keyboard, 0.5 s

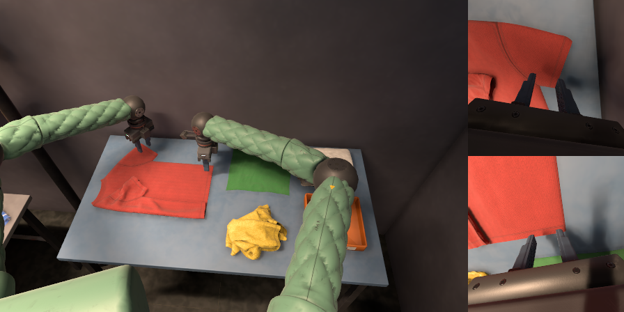R -117 1038 809, -1 100 -7, 9 7 99, 36. L -386 1037 904, -2 100 -5, 59 5 80, 36. Base. Camera 1097, -1 77 63, 100 1 0

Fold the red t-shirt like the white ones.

R> d3 f5 w19 i3 L> a2 f7 w20 i2 l1
